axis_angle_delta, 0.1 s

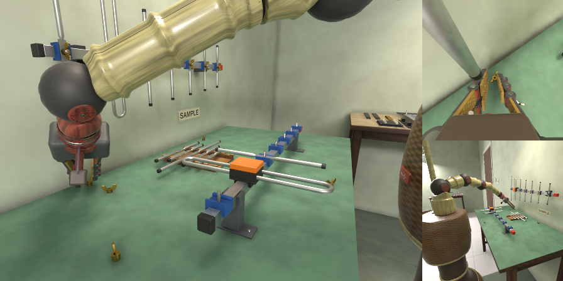R 893 334 35, 58 -41 -71, -64 -76 -9, 20. Base. Camera 427 668 246, 39 -88 -26, -92 -40 0

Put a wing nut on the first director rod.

position: 0.5 -0.2 -0.4; rotation: 0.27 -0.84 0.48 0.3; gripper: 0.0
base: 0.0 0.0 0.0
